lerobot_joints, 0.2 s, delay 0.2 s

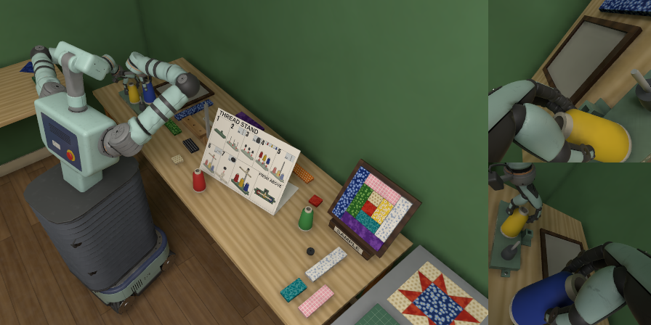R joints 124 50 -78 119 -120 80 -135, 432 34 270, 0 0 -100, 82 57 0, 39, tips 12 13 104, 21 64 105, 5 64 105. L joints 74 89 -68 123 78 -61 66, 512 278 107, 1 5 -100, -97 25 1, 39, tips 12 -13 105, 20 -65 105, 6 -65 105. Torso joints 175. Base. Camera -460 -1197 1287, 55 42 -72, 61 -80 1
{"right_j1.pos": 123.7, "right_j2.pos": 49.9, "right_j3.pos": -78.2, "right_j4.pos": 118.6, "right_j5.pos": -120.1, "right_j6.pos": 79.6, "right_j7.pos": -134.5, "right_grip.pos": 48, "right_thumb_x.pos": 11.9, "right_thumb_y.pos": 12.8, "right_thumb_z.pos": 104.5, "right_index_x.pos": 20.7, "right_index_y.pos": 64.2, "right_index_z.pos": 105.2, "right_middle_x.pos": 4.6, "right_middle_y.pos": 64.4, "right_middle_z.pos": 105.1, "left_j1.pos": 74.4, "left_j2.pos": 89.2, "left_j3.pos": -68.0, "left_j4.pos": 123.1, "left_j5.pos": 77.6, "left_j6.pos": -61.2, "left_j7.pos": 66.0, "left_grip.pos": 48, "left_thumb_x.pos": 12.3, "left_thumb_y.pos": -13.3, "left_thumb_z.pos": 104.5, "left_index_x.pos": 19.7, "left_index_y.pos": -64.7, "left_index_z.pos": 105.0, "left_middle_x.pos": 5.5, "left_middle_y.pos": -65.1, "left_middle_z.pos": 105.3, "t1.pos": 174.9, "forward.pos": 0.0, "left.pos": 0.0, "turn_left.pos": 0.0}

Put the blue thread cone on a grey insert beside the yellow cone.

{"right_j1.pos": 123.3, "right_j2.pos": 36.1, "right_j3.pos": -81.0, "right_j4.pos": 105.3, "right_j5.pos": -123.3, "right_j6.pos": 77.5, "right_j7.pos": -133.3, "right_grip.pos": 30, "right_thumb_x.pos": 13.1, "right_thumb_y.pos": 29.7, "right_thumb_z.pos": 101.5, "right_index_x.pos": 19.9, "right_index_y.pos": 55.4, "right_index_z.pos": 103.6, "right_middle_x.pos": 4.4, "right_middle_y.pos": 56.4, "right_middle_z.pos": 103.1, "left_j1.pos": 76.9, "left_j2.pos": 90.6, "left_j3.pos": -66.8, "left_j4.pos": 123.6, "left_j5.pos": 82.4, "left_j6.pos": -63.4, "left_j7.pos": 64.9, "left_grip.pos": 55, "left_thumb_x.pos": 12.3, "left_thumb_y.pos": -9.9, "left_thumb_z.pos": 104.7, "left_index_x.pos": 20.0, "left_index_y.pos": -66.9, "left_index_z.pos": 105.2, "left_middle_x.pos": 5.5, "left_middle_y.pos": -67.4, "left_middle_z.pos": 105.4, "t1.pos": 174.8, "forward.pos": 0.0, "left.pos": -0.1, "turn_left.pos": 0.0}
